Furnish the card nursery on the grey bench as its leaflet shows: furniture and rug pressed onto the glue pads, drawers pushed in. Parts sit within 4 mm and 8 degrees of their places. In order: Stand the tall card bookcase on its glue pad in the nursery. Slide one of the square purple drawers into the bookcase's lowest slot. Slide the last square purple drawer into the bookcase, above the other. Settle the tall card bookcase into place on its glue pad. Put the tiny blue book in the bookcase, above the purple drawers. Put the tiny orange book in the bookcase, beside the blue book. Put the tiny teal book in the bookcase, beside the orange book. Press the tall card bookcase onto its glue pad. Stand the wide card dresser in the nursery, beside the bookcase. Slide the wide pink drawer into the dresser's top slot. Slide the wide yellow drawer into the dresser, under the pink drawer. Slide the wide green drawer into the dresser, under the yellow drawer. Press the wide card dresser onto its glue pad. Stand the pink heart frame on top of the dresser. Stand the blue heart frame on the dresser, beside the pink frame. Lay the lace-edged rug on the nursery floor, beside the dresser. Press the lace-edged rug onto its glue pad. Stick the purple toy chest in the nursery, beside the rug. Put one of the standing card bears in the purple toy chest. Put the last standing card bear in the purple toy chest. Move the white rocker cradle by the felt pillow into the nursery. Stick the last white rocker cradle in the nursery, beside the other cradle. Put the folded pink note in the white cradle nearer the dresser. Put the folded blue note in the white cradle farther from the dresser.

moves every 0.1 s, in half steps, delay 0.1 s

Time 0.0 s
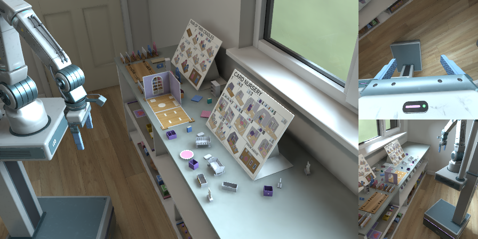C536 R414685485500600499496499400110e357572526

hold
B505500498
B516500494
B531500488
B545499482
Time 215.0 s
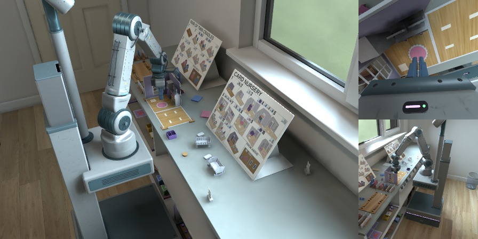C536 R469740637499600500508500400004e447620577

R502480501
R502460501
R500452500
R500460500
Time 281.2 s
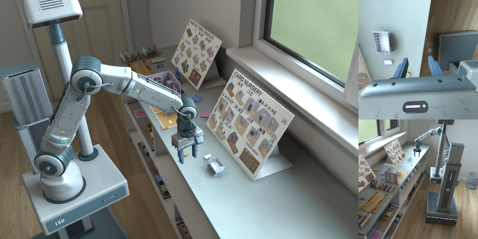C536 R500728497500600502414501450050e425625485

R500500500 B478502442
B480502448
B482502453
B484502458
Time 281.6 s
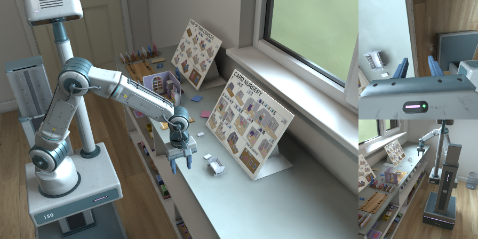C536 R494728484500600501406501465050e417625485

R499500502 B486501464
B489501470
B491501475
B494501480
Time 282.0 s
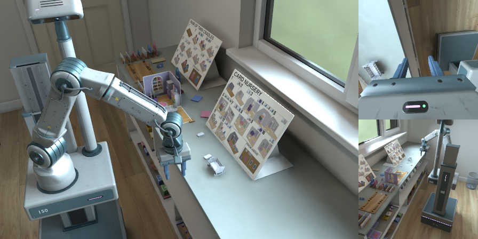C536 R489728477501600501404501473050e413625485

R502500501 B496501487
B498501494
B497501501
B494501509
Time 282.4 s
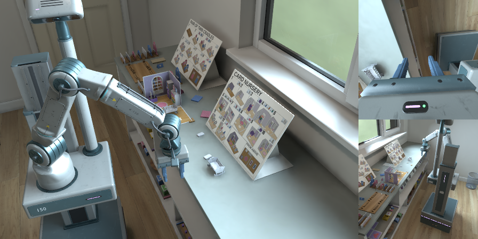C536 R488728476501600501403501475050e412626486

B488501521
B482501534
R500498504 B477500547
B472499559
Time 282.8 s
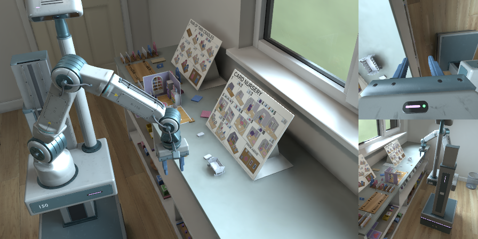C536 R488728491500600502405501469050e412626496

B467498568
R498500504 B463498575
B460497580
B457496585
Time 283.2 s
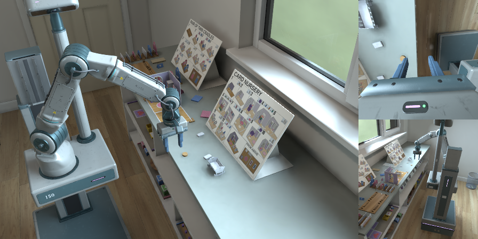C536 R486728530500600502412501452050e410626520

B454495589
R500498500500498500500 B453495590
B452495589
B452494587
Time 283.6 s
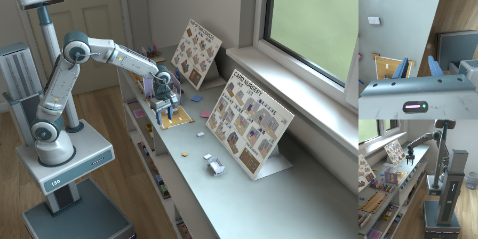C536 R473728579500600501427501431050e401626550

B452494585
B454494581
B456495575
B458495569
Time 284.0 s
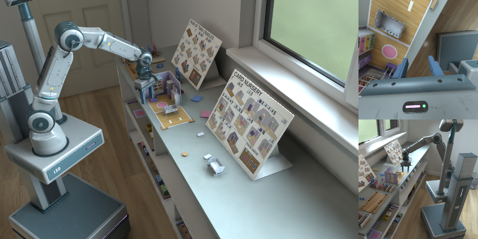C536 R447728623499600501447501415050e385626578

B461496562
B466496555
B470497547
R501500498 B475497539
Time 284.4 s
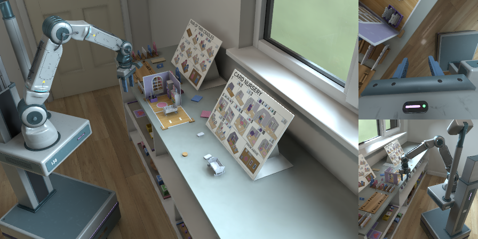C536 R421728651499600501463501407050e369626595

B480497530
R502500496500502500500 B485498523
B491498513
R502500496 B497498505
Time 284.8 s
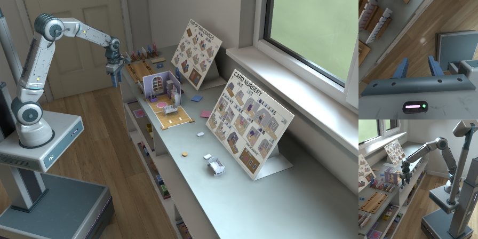C536 R408728661499600501469501405050e360625601

B504498507
B511498518
R499500502 B519499535
B526500552
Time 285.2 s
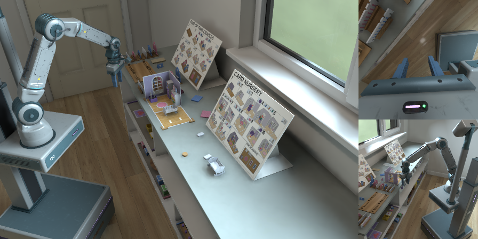C536 R411728663499600501473501404050e364625601

B532501565
B538502574
R499500502 B543503582
B546504587
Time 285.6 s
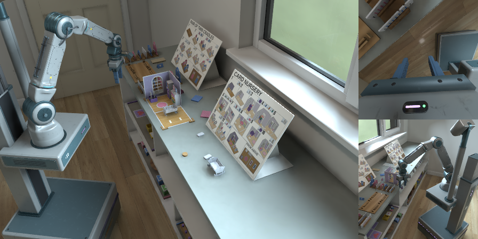C536 R409728675499600501489501401050e374626607

R499500502500498500500 B548504590
B550505590
B550505589
B549505585
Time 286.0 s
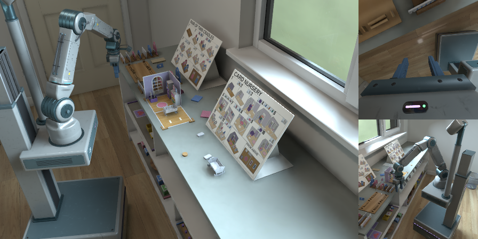C536 R403728692499600501514501401050e385626618

B546505578
B542505571
B537504562
R501500498 B531504550
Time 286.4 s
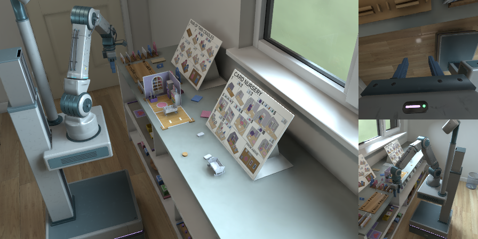C536 R394728706499600500534501406050e393626629

B524503537
B517503524
R501498498500502500500 B509503511
R503500499
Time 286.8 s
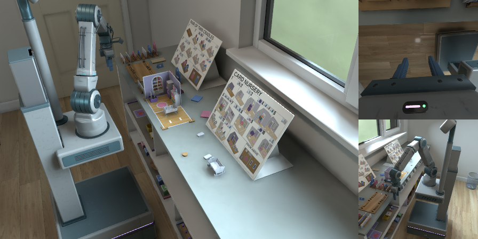C536 R391728710499600500542501409050e395626634

hold
hold
hold
hold
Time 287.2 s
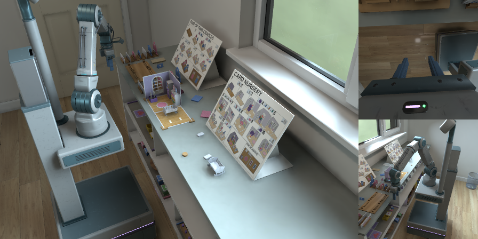C536 R391728710499600500541501409050e396626634

R515500478 B500500500
R531500455
R545498431
R554498417
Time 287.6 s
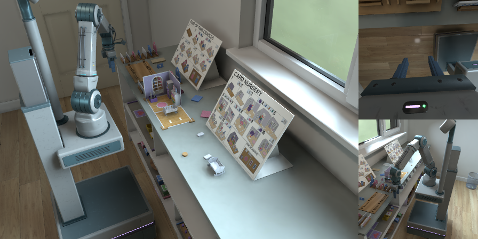C536 R399729699499600500541501409050e397622627

R561498408
R564500407
R562500406
R562500406500502500528
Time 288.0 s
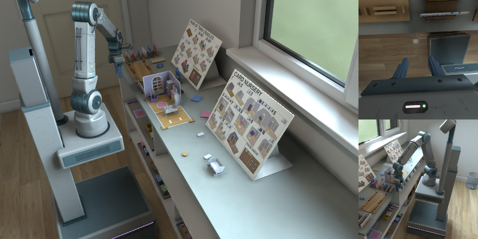C536 R411729682499600501541501409050e397617612

R563500404
R564500407
R564500407
R562500406
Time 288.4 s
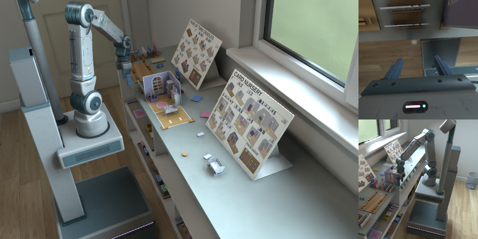C536 R425729661499600501541501409078e395614600

R562500406
R561500408
R563500408
R563498408498502499500
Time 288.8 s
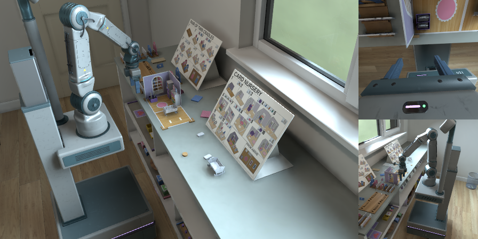C536 R439729641499600501541501409078e392613592

R564498407
R564500407
R566500408
R566500408
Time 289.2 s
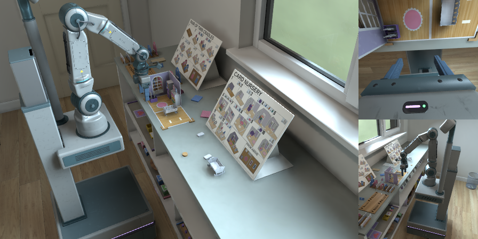C536 R453728620499600501540501408078e393613589

R566500408499502497500
R566500408
R564500407
R566500408
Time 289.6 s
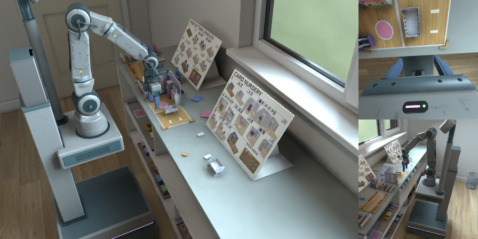C536 R468728597500600500539501408078e400613590

R566500408500502500500
R566500408
R566500408
R564500407
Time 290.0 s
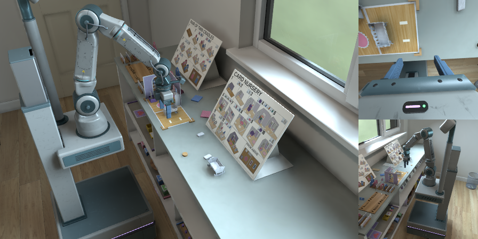C536 R481728579499600501539501408078e412616590

R564502407
R565502405499502497500
R564502407
R564502407
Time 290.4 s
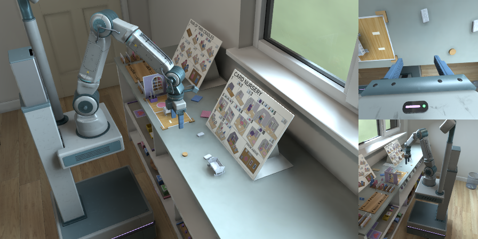C536 R495729559500600500538501408078e427621587

R564504407
R564504407
R564506407e569548465
R564506407
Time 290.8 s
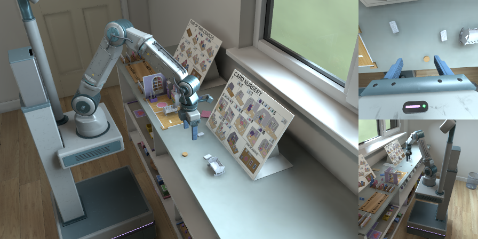C536 R508730538500600500538501407078e442631579

R566508408
R565508405
R561510408
R558510415
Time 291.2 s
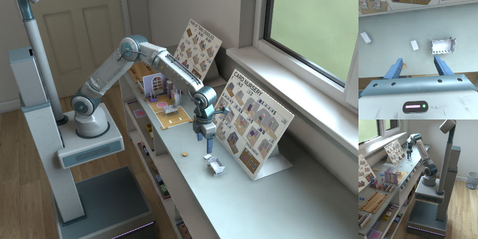C536 R522731518499600500538501408078e455644567

R547508432499502497500
R532504453
R516500477
hold
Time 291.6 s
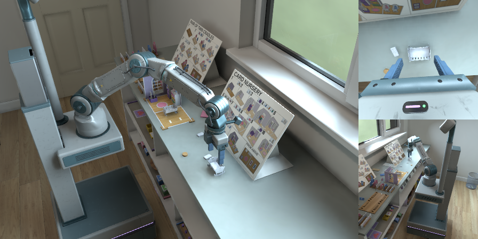C536 R530732507500600500537500407078e461654559

R500500500500500500500
hold
hold
R500514500
R499528502
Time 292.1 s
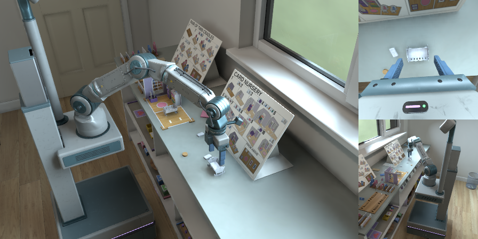C536 R530733507500600500537500407078e461655558

R499536502
R499534502
R498528499
R498520499
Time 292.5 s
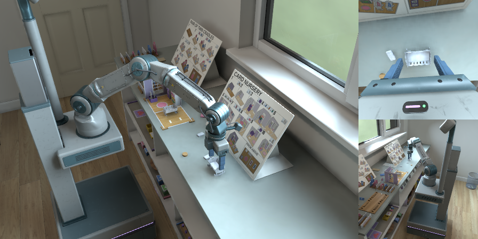C536 R529741508500600500537500407078e462657558

hold
R500502500
R500500500500500500482
hold
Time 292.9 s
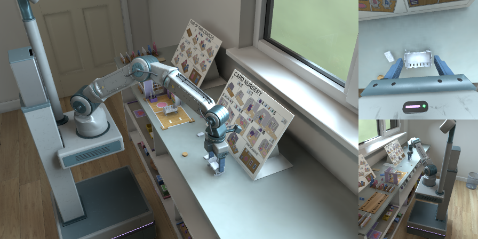C536 R529742507500600500537500407068e462657558

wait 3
R500500500500500500497
hold
hold
R497478505500504500500
R493458514500508500500
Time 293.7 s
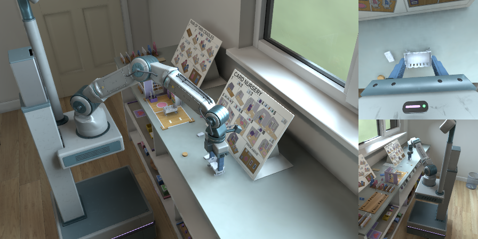C536 R529742508500600500537500407063e462656558

R481458542498520499500
R469476567499532502500
R465486581499536502500e477448569
R463492580502538501500
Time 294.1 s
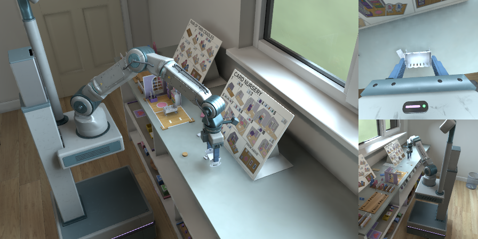C536 R525734518500600500520500402063e457646569

R462496582502538501500
R461498579499538502500
R465500581499540502500
R465500581502540501500
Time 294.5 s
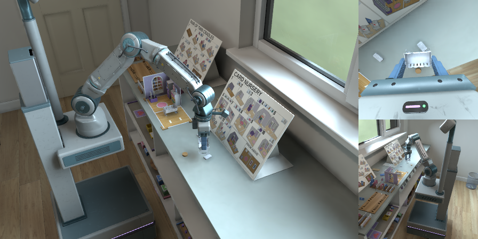C536 R517734535500600500491500400063e450637582

R463500580502538501500
R463500580501538503500
R463502580499538502500
R463502580500538500500
